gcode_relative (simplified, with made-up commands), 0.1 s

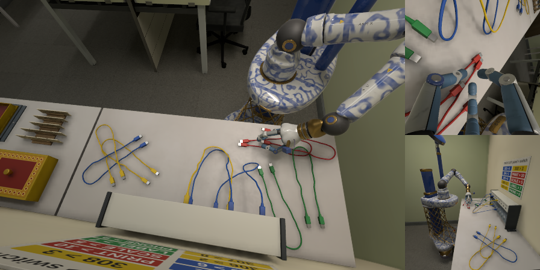R 375 100 855, 32 -63 -71, -61 -71 35, 24, tips 0 -20 146, 17 10 146, -17 10 147. Base. Camera 742 92 1566, -32 -28 -90, -56 83 -5

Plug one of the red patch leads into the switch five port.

G91 G1 X0.0 Y-0.2 Z-0.4 A0.0 B0.0 C0.0 S23.7
